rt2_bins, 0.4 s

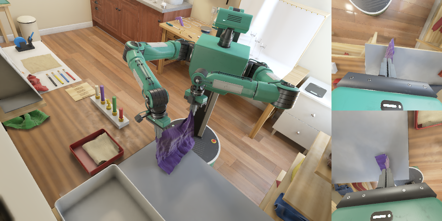R 711 -134 1014, 2 15 -99, -42 -90 -15, 2. L 488 -31 1012, 14 9 -99, 41 90 14, 2. Base. Camera 1306 21 1727, -72 -17 -67, -35 92 14

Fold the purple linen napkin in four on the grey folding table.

0 115 101 103 131 127 128 254 115 100 102 131 126 129 255 128 128 128
